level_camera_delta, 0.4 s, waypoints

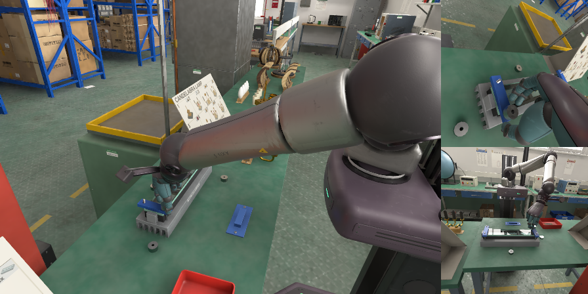R -122 461 513, 2 100 -1, -43 2 90, 38, tips 15 20 124, 23 73 126, 7 73 126, -10 40 66, -22 39 60. Base. Camera 1376, 2 49 87, 100 -4 0

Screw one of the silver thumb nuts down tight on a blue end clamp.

R501498499500467502499t500500500i500501500m500500500l500500500 B500500500
